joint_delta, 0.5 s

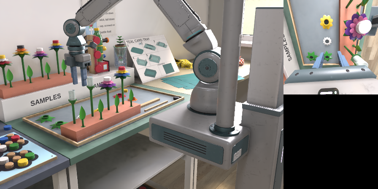R joints -14 33 14 94 -10 55 116, 549 222 957, -1 -1 -100, -99 -11 1, 45. Torso joints 508. Base. Camera -442 908 1267, 65 -70 -30, -74 -68 -1

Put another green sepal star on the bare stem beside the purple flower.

R481639535333445535326500 B500500500
